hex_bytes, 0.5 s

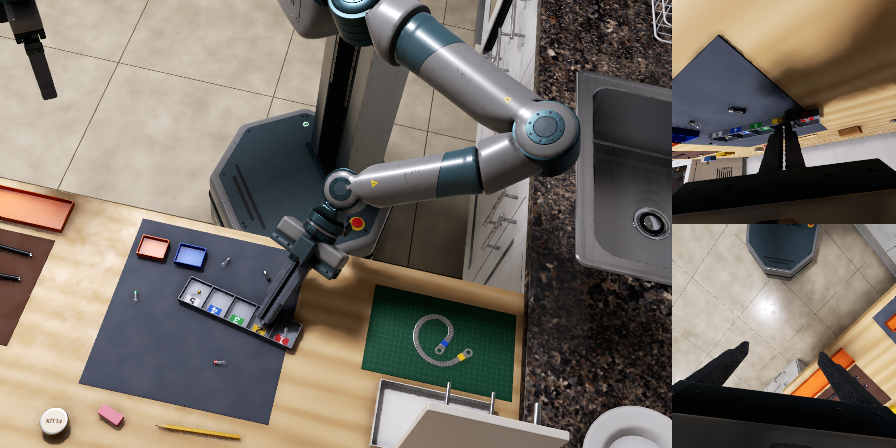R -416 1016 924, 0 100 0, 40 0 -91, 128. L 19 1166 524, -47 59 -65, 81 0 -59, 5. Camera 1188, 10 85 52, 99 -12 0

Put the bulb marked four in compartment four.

8008008008008008000006B16357B787E804866F56
